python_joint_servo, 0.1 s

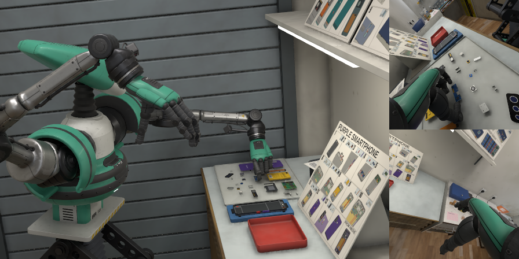R joints 20 118 21 94 -65 83 -167, 415 -412 1301, 0 0 -100, 100 0 0, 96, tips 15 -12 123, 21 106 124, 4 106 125, -13 107 122, -28 104 102. L joints 40 76 -40 64 -61 82 85, 428 519 862, 0 0 -100, -30 95 0, 32, tips 15 -14 108, 15 -80 109, 6 -43 74, -10 -40 66, -22 -39 59. Torso joints 255. Base. Camera 797 -1554 1650, -26 93 -27, 96 25 -9
right.servo_j([0.349, 2.054, 0.358, 1.639, -1.134, 1.456, -2.915])
right.gripper.move(0.096)
right.move_thumb(0.015, -0.012, 0.123)
right.move_index(0.021, 0.106, 0.124)
right.move_middle(0.004, 0.106, 0.125)
right.move_ring(-0.013, 0.107, 0.122)
right.move_little(-0.028, 0.104, 0.102)
left.servo_j([0.707, 1.332, -0.694, 1.120, -1.060, 1.435, 1.482])
left.gripper.move(0.032)
left.move_thumb(0.015, -0.014, 0.108)
left.move_index(0.015, -0.080, 0.109)
left.move_middle(0.006, -0.043, 0.074)
left.move_ring(-0.010, -0.040, 0.066)
left.move_little(-0.022, -0.039, 0.059)
torso.move(0.255)
base.move(0.000, 0.000, 0.000)

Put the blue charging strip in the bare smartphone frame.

left.servo_j([0.681, 1.343, -0.694, 1.135, -1.042, 1.400, 1.474])
left.gripper.move(0.033)
left.move_ring(-0.010, -0.041, 0.066)
